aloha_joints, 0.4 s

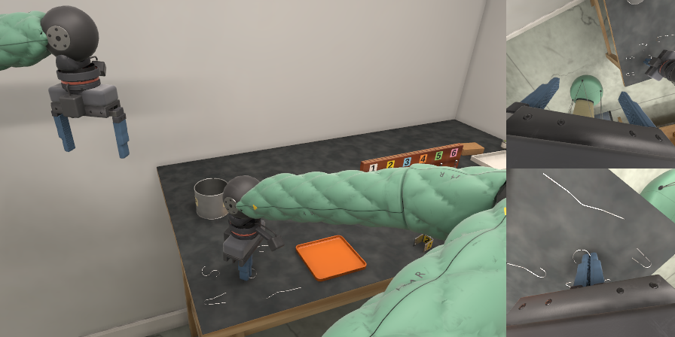R joints 108 46 -121 115 -87 69 -12, 695 -200 14, 0 0 -100, -98 22 0, 3. L joints 112 39 -89 115 112 -97 77, 637 79 329, 0 0 -100, 0 -100 0, 110. Torso joints 604. Camera 83 -378 631, 85 22 -47, 25 -97 -1
[1.960, 0.680, -1.547, 2.001, 1.952, -1.684, 1.345, 1.00, 1.880, 0.801, -2.107, 2.012, -1.511, 1.196, -0.207, 0.02, 0.604]

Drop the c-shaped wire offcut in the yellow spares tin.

[1.960, 0.680, -1.547, 2.001, 1.951, -1.685, 1.345, 1.00, 1.883, 0.802, -2.104, 2.009, -1.505, 1.200, -0.212, 0.00, 0.604]
